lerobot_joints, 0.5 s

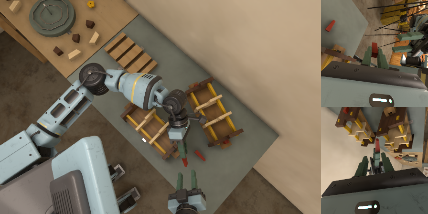R joints 101 59 -60 138 75 -63 3, 432 -124 312, 54 58 -60, -84 35 -42, 38. L joints 109 22 -80 83 -49 67 4, 475 -57 272, -32 -75 -58, -63 -29 72, 17. Torso joints 454. Base. Camera 385 -32 1137, 14 19 -97, 81 -59 0
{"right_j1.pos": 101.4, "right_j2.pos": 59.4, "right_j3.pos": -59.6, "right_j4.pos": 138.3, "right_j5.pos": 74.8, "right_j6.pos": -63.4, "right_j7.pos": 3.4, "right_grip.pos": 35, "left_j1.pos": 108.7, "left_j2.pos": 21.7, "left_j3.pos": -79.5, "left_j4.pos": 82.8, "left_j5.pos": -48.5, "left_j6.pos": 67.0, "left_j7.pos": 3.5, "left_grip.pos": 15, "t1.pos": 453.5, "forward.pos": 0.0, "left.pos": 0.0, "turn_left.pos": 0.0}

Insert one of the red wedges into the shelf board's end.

{"right_j1.pos": 97.7, "right_j2.pos": 56.6, "right_j3.pos": -66.9, "right_j4.pos": 124.9, "right_j5.pos": 83.3, "right_j6.pos": -61.9, "right_j7.pos": -17.1, "right_grip.pos": 37, "left_j1.pos": 115.3, "left_j2.pos": 13.6, "left_j3.pos": -87.1, "left_j4.pos": 77.6, "left_j5.pos": -56.6, "left_j6.pos": 76.5, "left_j7.pos": 0.2, "left_grip.pos": 1, "t1.pos": 452.5, "forward.pos": 0.0, "left.pos": 0.1, "turn_left.pos": 0.0}
